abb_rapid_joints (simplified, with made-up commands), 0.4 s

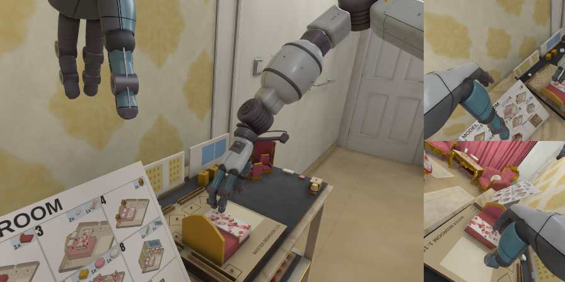R joints 148 14 -143 111 22 20 61, 563 109 899, 2 17 -99, -28 95 15, 69, tips 21 13 153, 30 103 154, 5 103 154. L joints 90 108 -32 132 98 -74 33, 464 451 1228, 0 0 -100, -100 0 0, 119, tips 22 14 152, 30 -130 154, 6 -130 154. Torso joints 422. Base. Camera 130 564 1287, 70 -63 -34, -65 -76 5
T_ROB_R: MoveAbsJ [147.5,14.5,-143.0,111.2,22.0,20.0,61.2], v10, fine, tool0;
T_ROB_R: g_MoveTo 69.4;
T_ROB_R: Set_thumb [21.3,13.0,153.4];
T_ROB_R: Set_index [29.6,103.0,154.5];
T_ROB_R: Set_middle [5.5,102.6,153.9];
T_ROB_L: MoveAbsJ [90.0,107.9,-32.0,132.1,98.2,-74.4,32.5], v10, fine, tool0;
T_ROB_L: g_MoveTo 119.0;
T_ROB_L: Set_thumb [21.5,13.7,151.9];
T_ROB_L: Set_index [29.9,-129.7,153.6];
T_ROB_L: Set_middle [5.8,-130.2,154.5];
Set_torso [422.5];
Set_base [0.0,0.0,0.0];

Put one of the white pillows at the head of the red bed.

T_ROB_R: MoveAbsJ [147.6,14.5,-143.2,110.7,21.6,20.9,61.0], v10, fine, tool0;
T_ROB_R: Set_thumb [21.4,12.5,153.4];
T_ROB_R: Set_index [29.7,103.3,154.5];
T_ROB_R: Set_middle [5.5,101.9,154.0];
